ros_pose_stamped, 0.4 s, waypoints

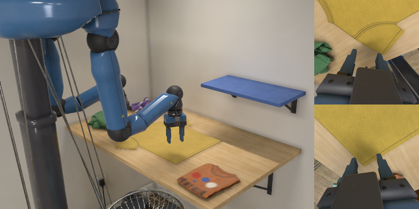R 430 -209 89, 0 1 -100, 89 -45 -1, 51. L 358 111 99, 0 1 -100, -65 -76 -1, 51. Base. Camera -617 -1297 815, 62 71 -34, 75 -67 -4
right_pose: {position: {x: 0.4296, y: -0.2089, z: 0.0886}, orientation: {x: -0.851, y: -0.525, z: 0.000, w: 0.004}}
right_gripper: {position: 0.0510}
left_pose: {position: {x: 0.3575, y: 0.1108, z: 0.0993}, orientation: {x: -0.938, y: 0.347, z: 0.002, w: 0.004}}
left_gripper: {position: 0.0510}
base: {forward: 0.0000, left: 0.0000, turn_left: 0.000}

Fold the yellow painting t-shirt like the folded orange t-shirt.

right_pose: {position: {x: 0.4040, y: -0.2432, z: 0.0559}, orientation: {x: -0.740, y: -0.673, z: -0.002, w: 0.003}}
right_gripper: {position: 0.0440}
left_pose: {position: {x: 0.3322, y: 0.0503, z: 0.0588}, orientation: {x: -0.889, y: 0.459, z: 0.004, w: 0.000}}
left_gripper: {position: 0.0440}
base: {forward: 0.0000, left: 0.0001, turn_left: 0.000}
